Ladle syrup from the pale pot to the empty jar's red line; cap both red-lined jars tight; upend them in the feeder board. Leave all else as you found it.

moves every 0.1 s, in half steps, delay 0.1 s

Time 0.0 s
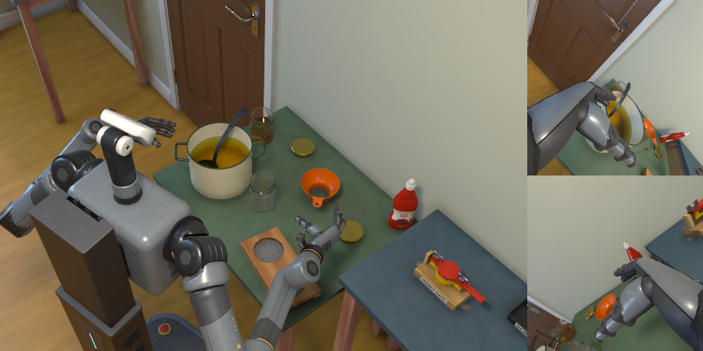C549 R543853523476523594597501524096t517487622i529606624m506607625r482607621e487840394 L424850602592523467474473407096t517513622i529394624m506393625r482393621e327856521

hold
R491510509504498500500
R479528525513496500500
R464546539519494501500
R450556551521492501500
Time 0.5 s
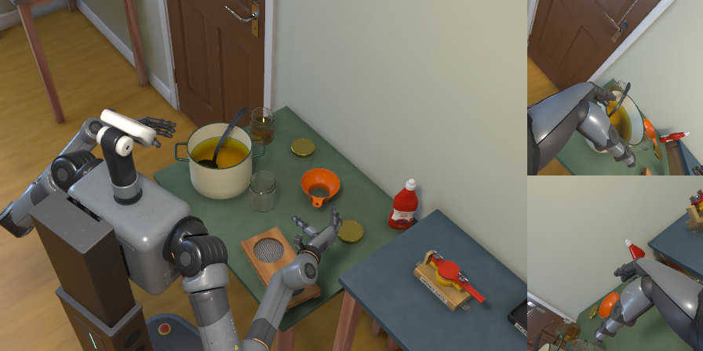C549 R540856527474517595596500526096t517487622i529606623m506607625r482607621e484846397 L424850602592523467474473407096t517513622i529394624m506393625r482393621e327856521

R443560555517492498500
R439558557512494498500
R437556556504496498500
R437556556496498497500
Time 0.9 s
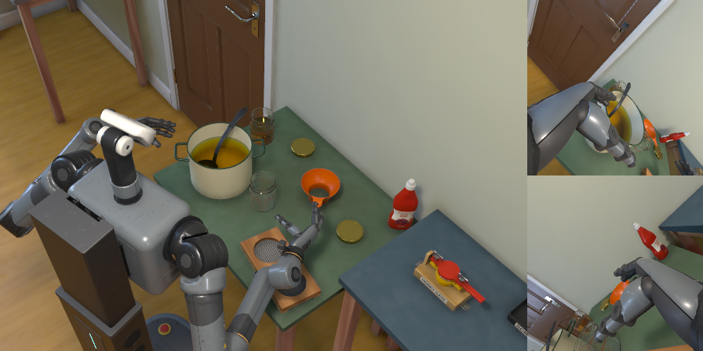C549 R527869539470506595595496531096t517487622i529606623m506607625r482607621e472862410 L424850602592523467474473407096t517513622i529394624m506393625r482393621e327856521

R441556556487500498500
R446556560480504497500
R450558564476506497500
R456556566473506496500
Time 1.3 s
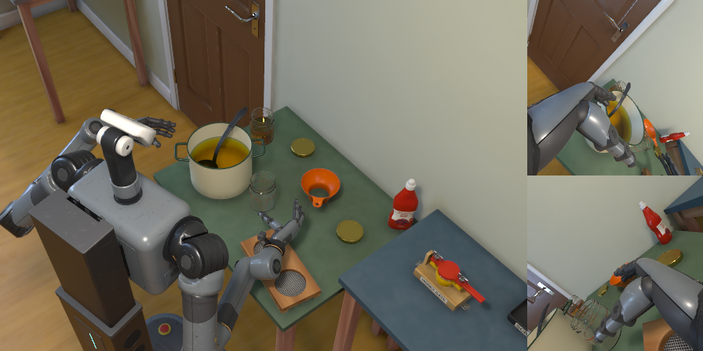C549 R515881552471516594595497530096t517487622i529606623m506607625r482607621e463869421 L424850602592523467474473407096t517513622i529394624m506393625r482393621e327856521

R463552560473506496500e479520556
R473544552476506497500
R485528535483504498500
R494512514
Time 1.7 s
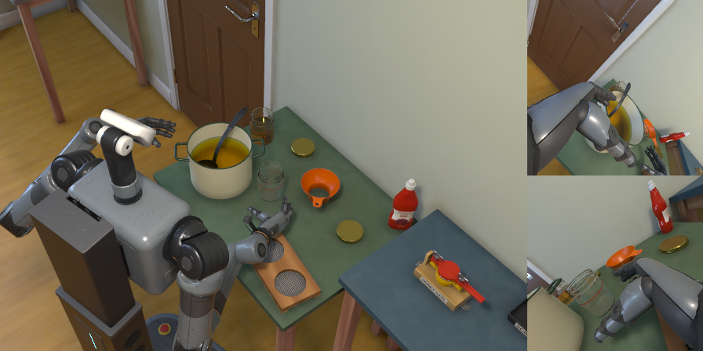C549 R508892564476534591597500526096t517487622i529606623m506607625r482607621e457874433 L423850602592523467474473407096t517513622i529394624m506393625r482393621e327856521

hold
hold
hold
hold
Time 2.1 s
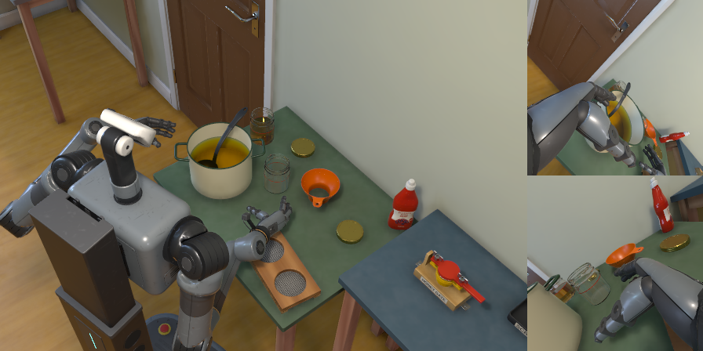C549 R507893565476536590597500526096t517487622i529606623m506607625r482607621e457874435 L424850602592523467474473407096t517513622i529394624m506393625r482393621e327856521

R507478510500502500500
R516454521500504500500
R519436533500506500500e547510521
R522428538500508500500e571510524
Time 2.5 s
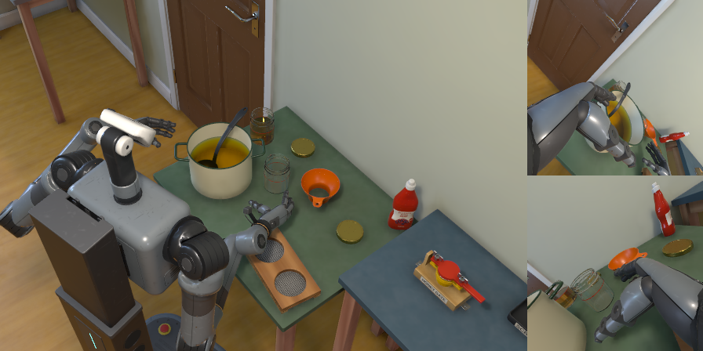C549 R509887568478536591597500524096t517487622i529606623m506607625r482607621e459875436 L423850602592523467474473407096t517513622i529394624m506393625r482393621e327856521

R524420542500510500500e574510534
R522420543500514500500e567508546
R519428544500520500500e547506559
R513444547500522500500e534504566
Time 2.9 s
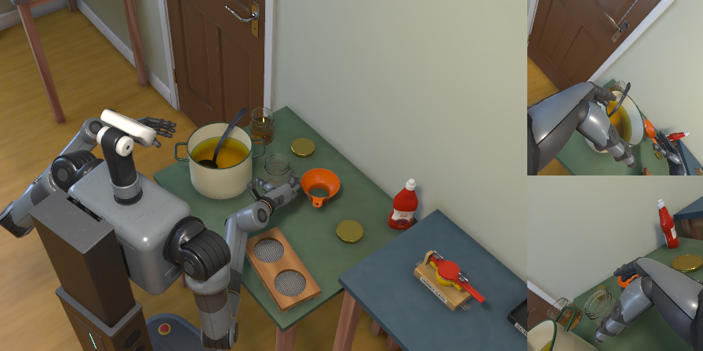C549 R514870577486536592599500515096t517487622i529606623m506607625r482607621e474877444 L424850602592523467474473407096t517513622i529394624m506393625r482393621e327856521

R506476542500522500500e520502560
R499510532500522500500e509500543
R492536520500518500500e507500521
R487544509500512500500e512498505
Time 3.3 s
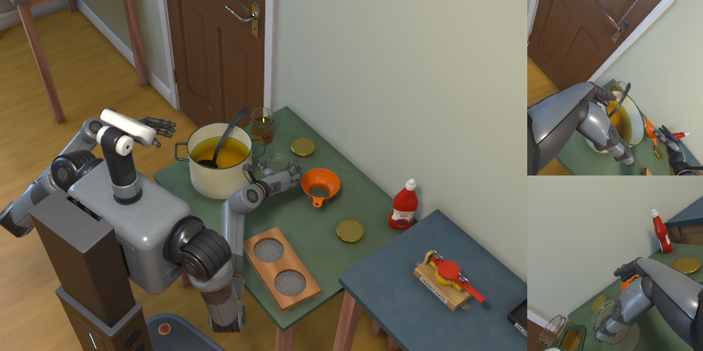C549 R516867585501536593600500498096t517487622i529606623m506607625r482607621e479878456 L424850602592523467474473407096t517513622i529394624m506393625r482393621e327856521

R492532502
hold
hold
hold
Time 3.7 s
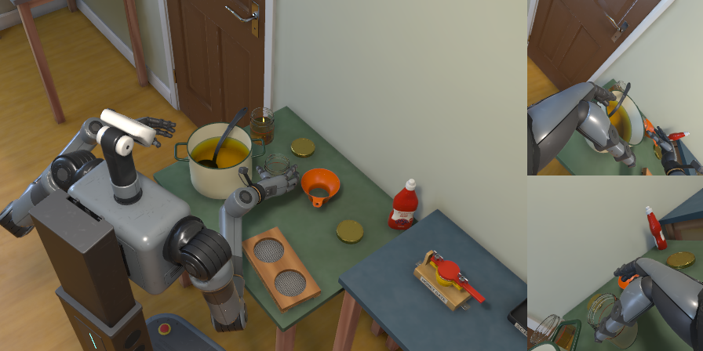C549 R514872586505536593600500495096t517487622i529606623m506607625r482607621e480877456 L424850602592523467474473407096t517513622i529394624m506393625r482393621e327856521

R500516509e517498502
R500534518e519498510
R502550526e518496518
R502558530e516496523
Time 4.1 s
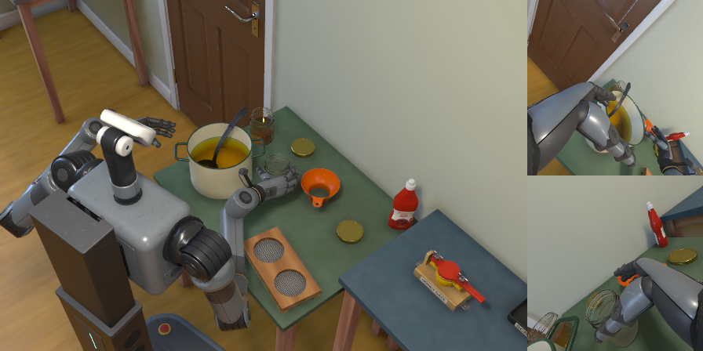C549 R515877588505536593600500495096t517487622i529606623m506607625r482607621e482877457 L424850602592523467474473407096t517513622i529394624m506393625r482393621e327856521

R501560533500498500500e512496528
R500558534e505498531
R500550534e503496532
R501538531
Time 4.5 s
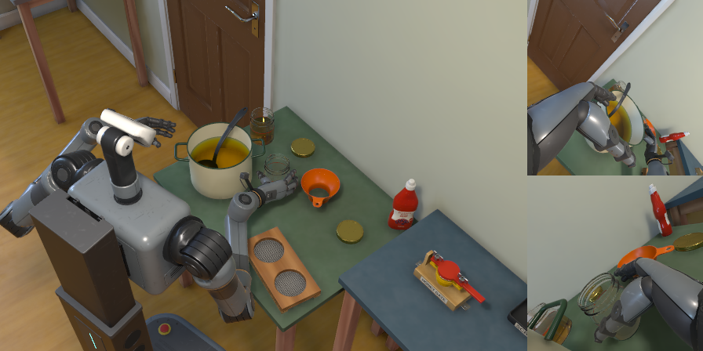C549 R515890596504536593600500495096t517487622i529606623m506607625r482607621e485876463 L424850602592523467474473407096t517513622i529394624m506393625r482393621e327856521

R500526527
R501516520
R501506511
hold
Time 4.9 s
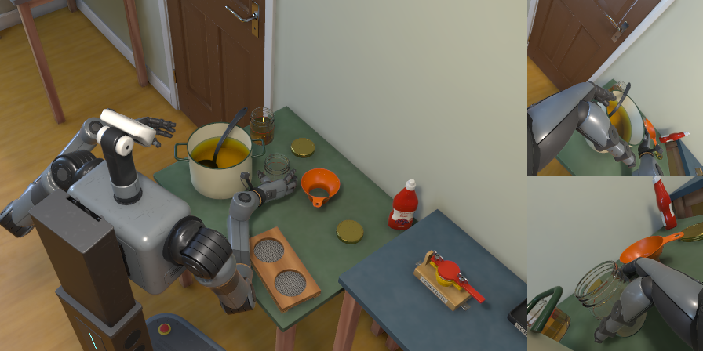C549 R515895601504536593600500495096t517487622i529606623m506607625r482607621e485875469 L424850602592523467474473407096t517513622i529394624m506393625r482393621e327856521

hold
Rt500502501i500498501m500497500r500497500
Rt500508502i499492501m500492500r501492500
Rt500511501i499489501m500488500r501488500
R501500502t500505501i500496501m500501500r501494500
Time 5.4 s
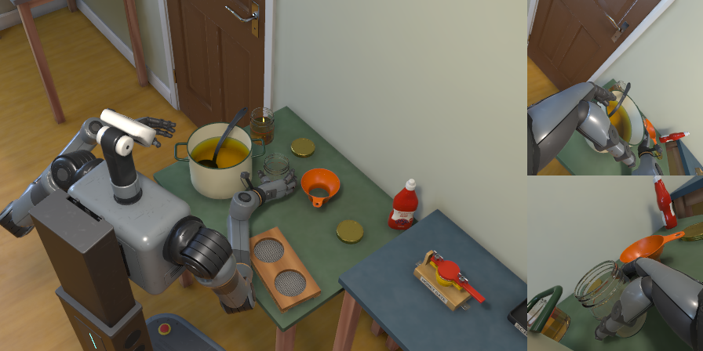C549 R515895601504536593600500495093t517492623i529601625m506601625r483601621e485875470 L424850602592523467474473407096t517513622i529394624m506393625r482393621e327856521

R501500502499500498500t500517503i500493503m500500501
Rt501535503i499484504m500495501r500496500
Rt502549499i498472503m500487501r500494501
R500500500t501546498i498468503m500489500r500493501
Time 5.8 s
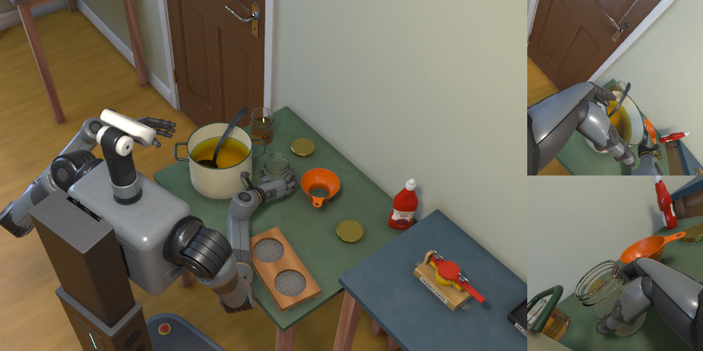C549 R515895601505536593600500495087t517497624i529603625m506599625r483597621e485875470 L423850602592523467474473407096t517513622i529394624m506393625r482393621e327856521

Ri498469503
Rt502545498i498472503
R499498498i498473503 L498498501500498500500t500498501i500502501m500503500r500503500
R500490487 L496490509495492503500t500492502i499508501m500508500r501508500
R500476470 L493482517488484504500t500489501i499511501m500512500r501512500
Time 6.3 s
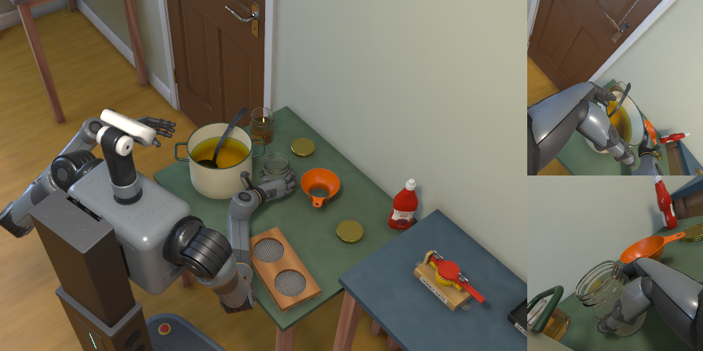C549 R515895601504536593600500495085t516498625i528600625m506599625r483597621e485875470 L423850602592523468475473407096t517511622i529395624m506395625r482395621e327856521

R497462452502496499500 L489472522485476506500t500490501i499512500m500512500r501512500
R494450437502492499500t505544498i498472503 L486468525482470505500t500488500i499511500m500512500r501512500
R486438430502486499500e515498420 L487466527482468505500t500488500i499512500m500512500r501512500
R476426433500480500500e524490420 L487468527482468505500t500489500i499512500m500512500r501512500
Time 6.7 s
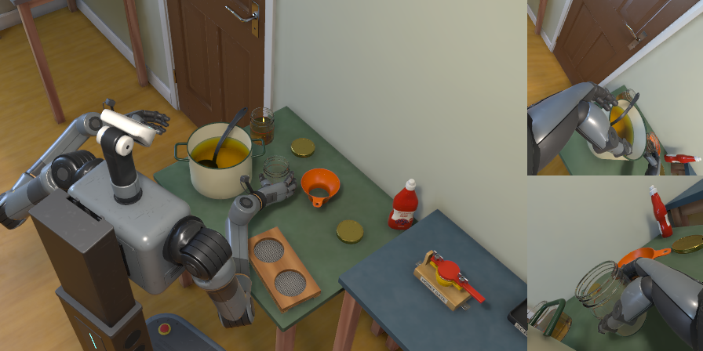C549 R514886590501536593600500499085t515498624i528600625m506599625r483597621e485877459 L421844608596524483494461408069t517497624i527411625m506411625r484411621e321850524

R466418448500478500500e529486435 L488472529482468505500t500489500i499511500m500512500r501512500
R459410465500478500500e533484456 L488474529481466503500t500490500i499512500m500512500r501512500
R453406484500476500500e540484481 L490474528483466502500t500491500i500505500m500507500r500505500
R451406501500476500500e546484505 L491476525483466502500t500492500i499505500m500505500r500505500
